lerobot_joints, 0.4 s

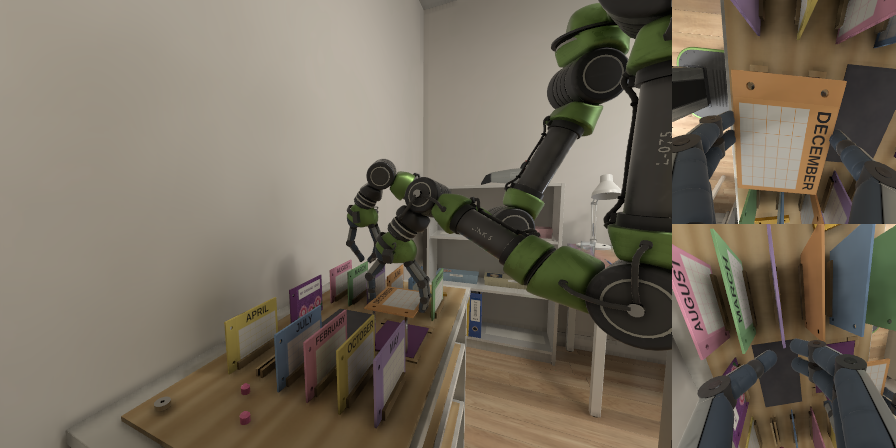R joints -21 20 101 -14 -88 -162, 582 -62 163, -8 -3 -100, -100 3 8, 15, tips 0 -16 145, 12 15 147, -12 15 147. L joints -24 -5 123 -15 -81 -159, 447 89 109, -1 0 -100, 100 0 -1, 99, tips 0 58 146, 12 -59 147, -12 -59 147. Torso joints 644. Base. Camera 242 731 357, 48 -87 -11, -88 -48 -3
{"right_j1.pos": -20.6, "right_j2.pos": 20.3, "right_j3.pos": 101.0, "right_j4.pos": -14.0, "right_j5.pos": -88.4, "right_j6.pos": -162.5, "right_grip.pos": 12, "right_thumb_x.pos": 0.0, "right_thumb_y.pos": -16.4, "right_thumb_z.pos": 145.2, "right_index_x.pos": 11.5, "right_index_y.pos": 15.2, "right_index_z.pos": 146.5, "right_middle_x.pos": -11.5, "right_middle_y.pos": 15.1, "right_middle_z.pos": 146.6, "left_j1.pos": -24.0, "left_j2.pos": -5.5, "left_j3.pos": 122.9, "left_j4.pos": -15.2, "left_j5.pos": -80.5, "left_j6.pos": -158.5, "left_grip.pos": 79, "left_thumb_x.pos": 0.0, "left_thumb_y.pos": 57.7, "left_thumb_z.pos": 146.1, "left_index_x.pos": 11.5, "left_index_y.pos": -58.8, "left_index_z.pos": 147.4, "left_middle_x.pos": -11.5, "left_middle_y.pos": -58.8, "left_middle_z.pos": 147.4, "t1.pos": 643.8, "forward.pos": 0.0, "left.pos": 0.0, "turn_left.pos": 0.0}

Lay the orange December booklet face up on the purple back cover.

{"right_j1.pos": -23.5, "right_j2.pos": 16.7, "right_j3.pos": 101.1, "right_j4.pos": -20.9, "right_j5.pos": -82.3, "right_j6.pos": -163.5, "right_grip.pos": 12, "right_thumb_x.pos": 0.0, "right_thumb_y.pos": -15.9, "right_thumb_z.pos": 145.1, "right_index_x.pos": 11.5, "right_index_y.pos": 14.6, "right_index_z.pos": 146.5, "right_middle_x.pos": -11.5, "right_middle_y.pos": 14.4, "right_middle_z.pos": 146.6, "left_j1.pos": -24.0, "left_j2.pos": -5.5, "left_j3.pos": 122.9, "left_j4.pos": -15.3, "left_j5.pos": -80.5, "left_j6.pos": -158.6, "left_grip.pos": 67, "left_thumb_x.pos": 0.0, "left_thumb_y.pos": 40.1, "left_thumb_z.pos": 147.0, "left_index_x.pos": 11.5, "left_index_y.pos": -44.2, "left_index_z.pos": 148.5, "left_middle_x.pos": -11.5, "left_middle_y.pos": -44.3, "left_middle_z.pos": 148.5, "t1.pos": 643.9, "forward.pos": 0.0, "left.pos": 0.0, "turn_left.pos": 0.0}
